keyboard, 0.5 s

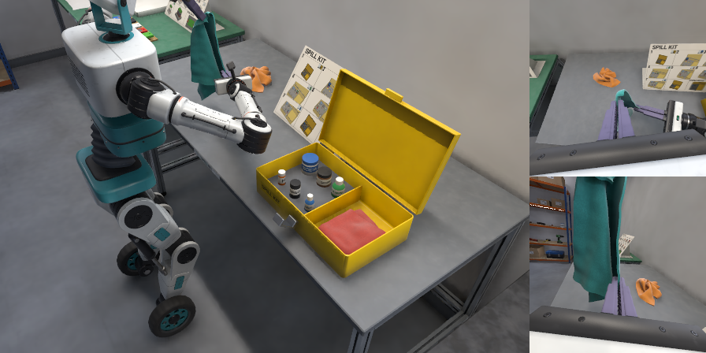R -160 787 1522, -29 19 94, 95 0 30, 3. L -234 574 1552, 41 82 40, 70 0 -72, 4. Base. Camera 994, -1 65 76, 100 1 0

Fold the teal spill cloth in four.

R> d4 r5 s14 k3 q1 l1 x2 L> a2 f2 s1 e5 x4
